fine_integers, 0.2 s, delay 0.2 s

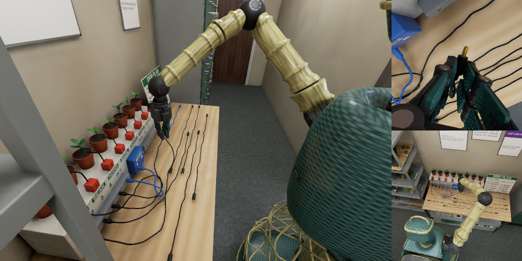R 747 -170 164, 0 -1 -100, -71 -70 1, 12. Base. Camera 487 494 652, 13 -82 -55, -98 -17 3
74668,-16951,16435,28908,-12121,5,1247,0,0,0

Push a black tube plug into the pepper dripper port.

75557,-5909,18281,30775,-6051,35,44,2,0,0
